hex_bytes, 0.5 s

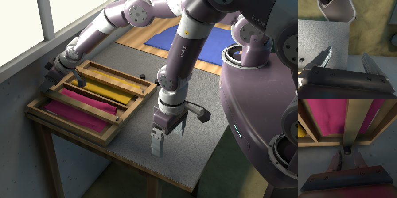R -353 777 1024, -62 77 15, -23 0 -97, 37. L 71 706 684, 0 100 0, -60 0 -80, 94. Base. Camera 849, 2 63 77, 100 -2 0

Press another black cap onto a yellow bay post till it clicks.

7E779A6D38217F38AB9BF800800800800800800000800800800
